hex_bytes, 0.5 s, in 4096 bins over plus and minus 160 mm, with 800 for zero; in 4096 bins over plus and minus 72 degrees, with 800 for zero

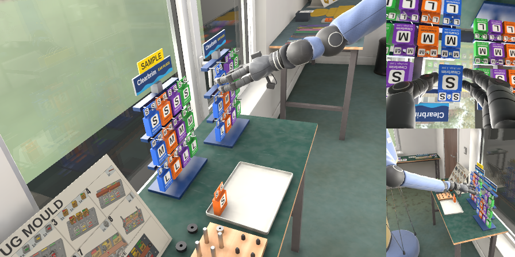R 61 411 1018, -85 37 36, -40 -2 -92, 49, tips 0 -37 176, 15 35 178, -15 34 178. Base. Camera 692, -6 50 86, 99 13 0

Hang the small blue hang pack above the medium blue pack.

7BD7EC9178077387F8C61800800800800800800800800800800800800
